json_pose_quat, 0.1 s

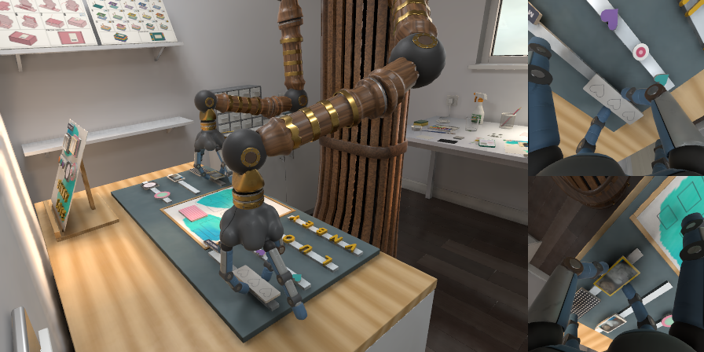R 478 -242 51, 0 0 -100, 100 0 0, 43, tips 0 -32 179, 136 0 166, 0 30 179, -136 0 165. L 735 391 50, 0 0 -100, -100 0 0, 35, tips 0 27 179, 135 0 166, 0 -27 179, -140 0 163. Base. Camera 1046 874 505, -55 -75 -36, -79 60 -6
{"right": {"position": [0.478, -0.242, 0.051], "rotation": [0.001, -0.707, -0.707, 0.000], "gripper": 0.043, "thumb": [0.000, -0.032, 0.179], "index": [0.136, 0.000, 0.166], "middle": [0.000, 0.030, 0.179], "ring": [-0.136, 0.000, 0.165]}, "left": {"position": [0.735, 0.391, 0.050], "rotation": [0.000, 0.707, -0.707, 0.000], "gripper": 0.035, "thumb": [0.000, 0.027, 0.179], "index": [0.135, 0.000, 0.166], "middle": [0.000, -0.027, 0.179], "ring": [-0.140, 0.000, 0.163]}, "base": [0.000, 0.000, 0.000]}

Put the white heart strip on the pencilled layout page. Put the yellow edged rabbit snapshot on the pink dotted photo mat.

{"right": {"position": [0.478, -0.242, 0.055], "gripper": 0.028, "thumb": [0.000, -0.030, 0.178], "index": [0.135, 0.000, 0.166], "middle": [0.000, 0.028, 0.178], "ring": [-0.134, 0.000, 0.166]}, "left": {"position": [0.735, 0.391, 0.055], "rotation": [0.001, 0.707, -0.707, 0.000], "gripper": 0.020, "thumb": [0.000, 0.023, 0.178], "index": [0.135, 0.000, 0.167], "middle": [0.000, -0.024, 0.177], "ring": [-0.137, 0.000, 0.165]}}
